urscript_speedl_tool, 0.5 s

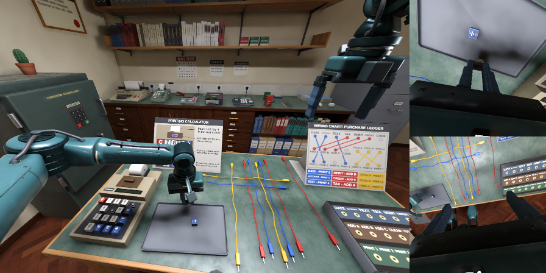R 325 122 321, 0 100 0, 100 0 -7, 110. L -61 453 310, 0 100 1, -100 0 -9, 19. Base. Camera 1319, 0 51 86, 100 0 0

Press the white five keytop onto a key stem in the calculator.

speedl(in_tool([0.000, 0.000, 0.000, 0.00, 0.00, 0.00]), a=5) # right
rq_move(0) # right
speedl(in_tool([-0.010, 0.255, -0.042, 0.01, 0.01, -1.31]), a=5) # left
rq_move(225) # left
set_base([0.000, 0.000, 0.000])
